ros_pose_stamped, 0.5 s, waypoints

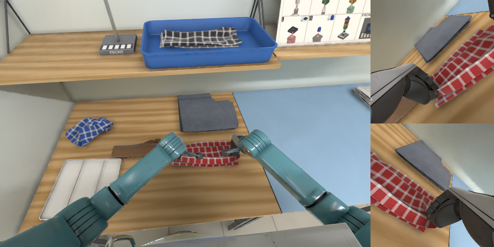R 428 -249 832, -14 0 -99, 97 -20 -14, 0, tips 15 46 121, 21 54 124, 4 56 124. L 443 -13 832, -13 0 -99, -99 5 13, 0, tips 15 -42 123, 20 -56 125, 5 -54 124. Base. Head -6 52. Camera 110 -8 1469, 62 -6 -78, -10 -99 0
right_pose: {position: {x: 0.4280, y: -0.2489, z: 0.8323}, orientation: {x: -0.772, y: -0.631, z: 0.054, w: 0.043}}
right_gripper: {position: 0.0000}
right_thumb: {thumb_x: 0.0151, thumb_y: 0.0459, thumb_z: 0.1213}
right_index: {index_x: 0.0210, index_y: 0.0540, index_z: 0.1235}
right_middle: {middle_x: 0.0041, middle_y: 0.0563, middle_z: 0.1237}
left_pose: {position: {x: 0.4432, y: -0.0135, z: 0.8319}, orientation: {x: 0.687, y: -0.724, z: -0.046, w: 0.047}}
left_gripper: {position: 0.0000}
left_thumb: {thumb_x: 0.0148, thumb_y: -0.0423, thumb_z: 0.1230}
left_index: {index_x: 0.0204, index_y: -0.0559, index_z: 0.1251}
left_middle: {middle_x: 0.0047, middle_y: -0.0537, middle_z: 0.1239}
base: {forward: 0.0000, left: 0.0000, turn_left: 0.000}
head: {pan: -0.101, tilt: 0.900}

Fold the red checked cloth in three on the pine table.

right_pose: {position: {x: 0.4343, y: -0.2491, z: 0.8161}, orientation: {x: -0.773, y: -0.633, z: 0.035, w: 0.029}}
right_thumb: {thumb_x: 0.0171, thumb_y: 0.0562, thumb_z: 0.1169}
right_index: {index_x: 0.0208, index_y: 0.0476, index_z: 0.1212}
right_middle: {middle_x: 0.0044, middle_y: 0.0525, middle_z: 0.1221}
left_pose: {position: {x: 0.4504, y: -0.0142, z: 0.8170}, orientation: {x: 0.688, y: -0.724, z: -0.031, w: 0.031}}
left_thumb: {thumb_x: 0.0169, thumb_y: -0.0574, thumb_z: 0.1168}
left_index: {index_x: 0.0199, index_y: -0.0445, index_z: 0.1206}
left_middle: {middle_x: 0.0049, middle_y: -0.0501, middle_z: 0.1221}
base: {forward: 0.0000, left: -0.0001, turn_left: 0.000}
